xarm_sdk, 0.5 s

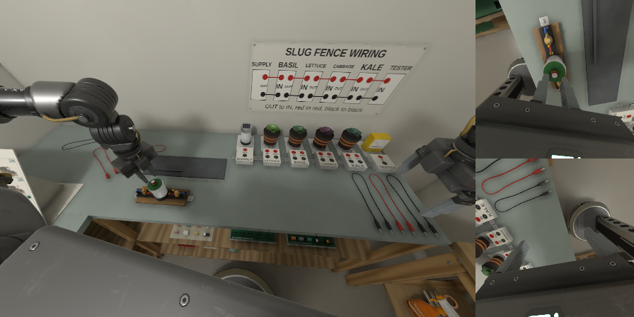R 428 -354 271, 0 0 -100, -100 -7 0, 110. L 364 404 151, 1 0 -100, 96 -30 1, 24. Base. Camera 126 19 613, 64 16 -75, 24 -97 0
right.set_servo_cartesian([428.2, -354.4, 270.6, -180.0, 0.2, -86.1])
right.set_gripper_position(850)
left.set_servo_cartesian([363.7, 403.6, 150.6, 179.6, -0.4, 72.8])
left.set_gripper_position(183)
base.move(0.0, 0.0, 0.0)

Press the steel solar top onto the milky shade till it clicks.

right.set_servo_cartesian([428.3, -354.4, 270.5, -180.0, 0.3, -86.1])
left.set_servo_cartesian([363.2, 403.3, 159.9, 180.0, -0.2, 72.8])
